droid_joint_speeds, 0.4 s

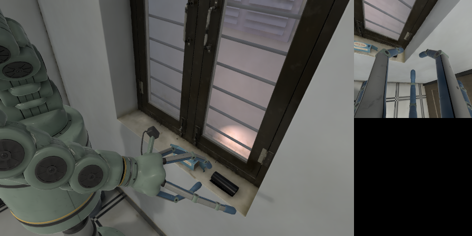R joints 98 11 26 34 49 7 -44, 241 -441 338, 79 -35 -50, -53 -80 -28, 125, tips 0 -54 200, 37 -12 196, 78 108 174, -11 15 194, -127 -41 174. Torso joints 405. Camera -67 -620 793, 60 52 -61, 68 -73 5

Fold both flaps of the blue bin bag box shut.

[-0.28, 0.01, -0.12, -0.01, 0.11, -0.01, 0.23, 0.38, 0.000, 0.021, -0.006, -0.018, 0.006, -0.008, 0.000, 0.000, 0.000, 0.036, -0.048, -0.029, 0.000, 0.000, 0.000, 0.000]
